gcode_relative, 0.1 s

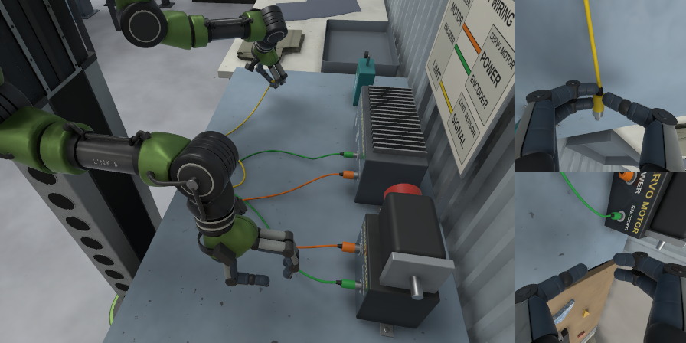R 430 -270 137, 70 -9 -71, 70 25 66, 33, tips 0 -25 130, 12 25 131, -12 25 130. L 307 453 63, 21 11 -97, -77 63 -9, 6, tips 0 11 126, 12 -11 130, -12 -14 130. Base. Camera 460 -523 645, -16 68 -71, 98 19 -4

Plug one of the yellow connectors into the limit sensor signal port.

T1 G91 G1 X0.0 Y0.0 Z0.0 A0.0 B0.0 C0.0 S33.1
T2 G91 G1 X23.2 Y12.2 Z1.3 A0.2 B1.7 C-6.0 S0.0
